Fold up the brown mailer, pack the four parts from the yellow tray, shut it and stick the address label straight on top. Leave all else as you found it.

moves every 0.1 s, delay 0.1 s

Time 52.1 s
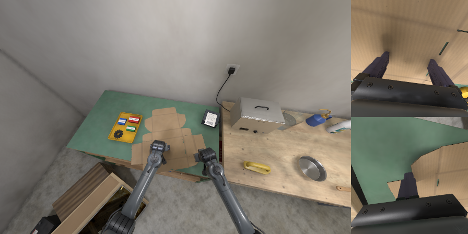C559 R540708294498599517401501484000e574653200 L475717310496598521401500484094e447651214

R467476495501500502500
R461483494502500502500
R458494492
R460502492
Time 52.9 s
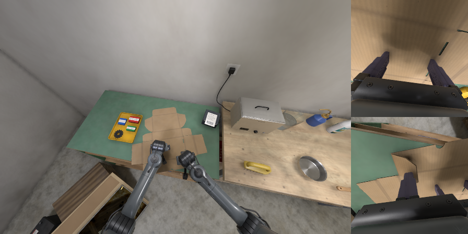C559 R511710290497598518401500484000e575653213 L475717310496598521401500484094e448651214

R497522498
R500510500
R505489509
R510473521501500500500
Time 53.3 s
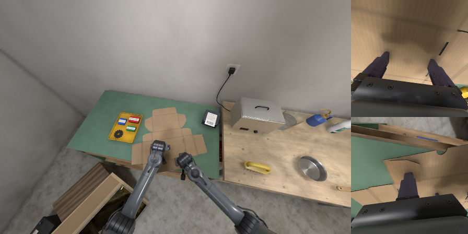C559 R511715290497598518401500483000e574654213 L475717310496598521401500484094e448651214

R515475533502500500500
R519487539502500500500
R521496542503500500500
R522500543503500500500
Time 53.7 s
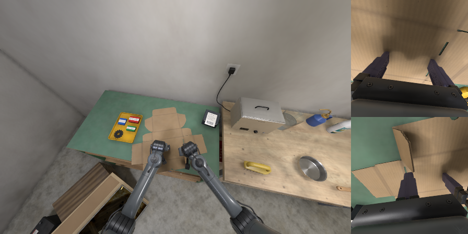C559 R517706305496598521401500484000e570654217 L475717310496598521401500484094e447651214

R522501543503500500500
R522501543504500501500
R522501543504500501500
R522502543503500500500
